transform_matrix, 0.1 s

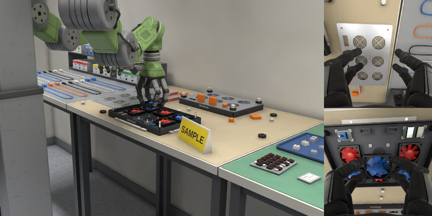R 391 -8 72, 1 0 -100, 2 100 0, 53, tips 18 -34 146, 18 35 146, -18 35 146, -18 -34 146. L 453 349 129, 0 0 -100, 0 100 0, 68, tips 19 42 147, 18 -42 147, -18 -42 146, -18 42 146. Base. Camera -411 -953 382, 65 72 -26, 75 -67 1
right matrix: -1.000 0.025 0.013 0.391 0.025 1.000 -0.002 -0.008 -0.013 -0.002 -1.000 0.072; gripper: 0.053; thumb: 0.018 -0.034 0.146; index: 0.018 0.035 0.146; middle: -0.018 0.035 0.146; ring: -0.018 -0.034 0.146
left matrix: -1.000 -0.002 0.002 0.453 -0.002 1.000 0.001 0.349 -0.002 0.001 -1.000 0.129; gripper: 0.068; thumb: 0.019 0.042 0.147; index: 0.018 -0.042 0.147; middle: -0.018 -0.042 0.146; ring: -0.018 0.042 0.146
base: 0.000 0.000 0.000

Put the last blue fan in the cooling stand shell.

right matrix: -1.000 0.007 0.000 0.377 0.007 1.000 0.002 -0.004 0.000 0.002 -1.000 0.052; gripper: 0.038; thumb: 0.018 -0.003 0.136; index: 0.018 -0.010 0.127; middle: -0.018 -0.010 0.127; ring: -0.018 0.010 0.128
left matrix: -1.000 -0.002 0.003 0.453 -0.002 1.000 0.002 0.349 -0.003 0.002 -1.000 0.129; gripper: 0.069
